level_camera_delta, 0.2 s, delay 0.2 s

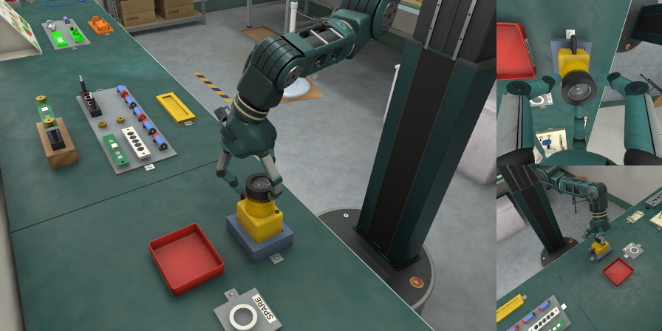R 26 479 556, 21 98 1, 98 -21 7, 64, tips 0 -40 152, 34 20 152, -35 20 153. Base. Camera 636, 0 62 79, 100 -1 0

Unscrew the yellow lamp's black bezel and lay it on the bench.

R500500501500604500502t500499500i500500500m500500500 B500500500
